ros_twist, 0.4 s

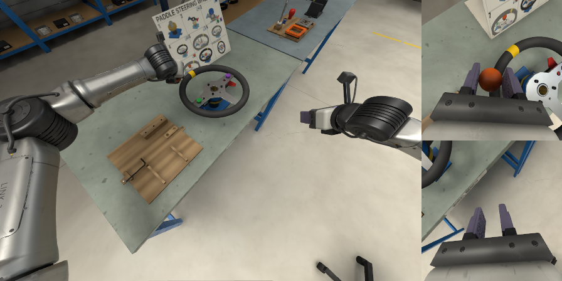R 509 -330 185, 63 13 -77, 21 -98 0, 29. L 740 150 169, 68 1 -73, 2 -100 0, 44. Base. Head 0 63. Camera 223 0 565, 45 0 -89, 0 -100 0

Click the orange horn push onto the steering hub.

right_twist: {linear: {x: 0.000, y: 0.000, z: 0.000}, angular: {x: 0.00, y: 0.00, z: 0.00}}
right_gripper: {position: 0.029}
left_twist: {linear: {x: -0.014, y: -0.226, z: 0.003}, angular: {x: 0.00, y: 0.00, z: -0.14}}
left_gripper: {position: 0.034}
cmd_vel: {linear: {x: 0.000, y: 0.000}, angular: {z: 0.000}}
head: {pan: 0.00, tilt: 0.00}
